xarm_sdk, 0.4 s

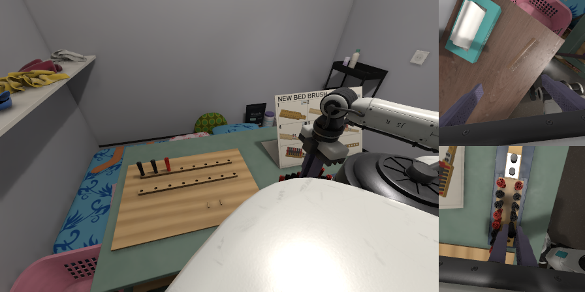R 118 -553 870, -1 0 -100, -76 65 0, 16. L 491 385 1044, 0 0 -100, 0 -100 0, 128. Base. Head -55 38. Camera 120 -71 1311, 45 -65 -62, -82 -57 0
right.set_servo_cartesian([117.7, -552.6, 869.8, 179.7, -0.1, -130.7])
right.set_gripper_position(105)
left.set_servo_cartesian([491.1, 384.8, 1044.2, 180.0, 0.0, 0.0])
left.set_gripper_position(850)
base.move(0.0, 0.0, 0.0)
head.move(-55.0, 38.1)

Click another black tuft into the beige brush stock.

right.set_servo_cartesian([117.5, -552.5, 866.8, 179.9, -0.1, -130.8])
right.set_gripper_position(79)
left.set_servo_cartesian([490.8, 385.1, 1043.4, 180.0, 0.0, 0.0])
base.move(-0.3, 0.0, 0.0)
